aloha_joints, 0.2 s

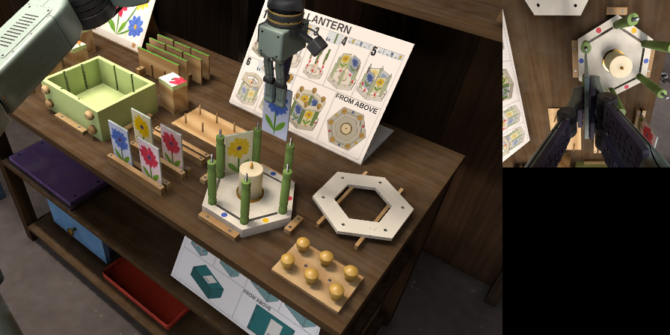R joints 3 108 83 79 73 100 30, 634 -400 236, 0 0 -100, -92 40 0, 3. Torso joints 618. Camera -140 -526 701, 75 17 -64, 25 -97 4
[0.051, 1.881, 1.452, 1.374, 1.281, 1.745, 0.515, 0.02, 0.618]

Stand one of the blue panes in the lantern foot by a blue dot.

[0.041, 1.850, 1.475, 1.409, 1.304, 1.709, 0.494, 0.00, 0.618]
